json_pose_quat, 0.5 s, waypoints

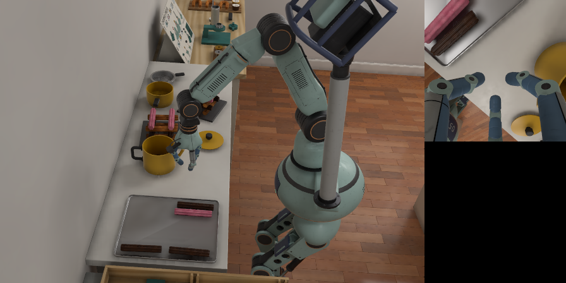R 397 154 975, -1 0 -100, 51 -86 0, 35, tips 0 -25 147, 22 13 147, -22 13 147. Base. Camera 134 1317 2036, 12 -77 -63, -98 -19 5
{"arm": {"position": [0.397, 0.154, 0.975], "rotation": [0.001, -0.964, -0.264, 0.004], "gripper": 0.035, "thumb": [0.000, -0.025, 0.147], "index": [0.022, 0.013, 0.147], "middle": [-0.022, 0.013, 0.147]}, "base": [0.000, 0.000, 0.000]}

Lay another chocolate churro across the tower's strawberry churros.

{"arm": {"position": [0.350, 0.244, 0.915], "rotation": [0.003, -0.998, -0.068, 0.006], "index": [0.022, 0.012, 0.147], "middle": [-0.023, 0.013, 0.146]}}
